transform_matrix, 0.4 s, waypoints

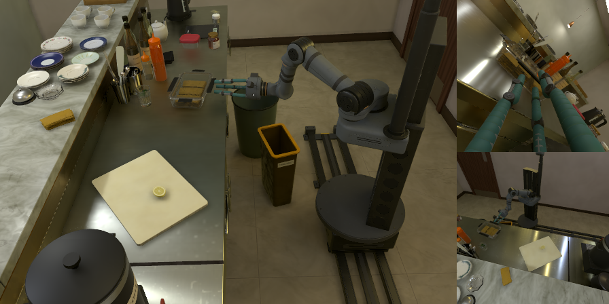R 716 56 839, 97 22 1, -1 1 100, 36. Base. Camera 23 1463 1807, 32 -68 -66, -92 -38 -5
matrix: -0.223 -0.007 0.975 0.716 0.975 0.008 0.223 0.056 -0.009 1.000 0.006 0.839; gripper: 0.036
base: 0.000 0.000 0.000

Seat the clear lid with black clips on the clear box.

matrix: -0.223 0.018 0.975 0.741 0.975 0.013 0.223 0.063 -0.009 1.000 -0.021 0.837
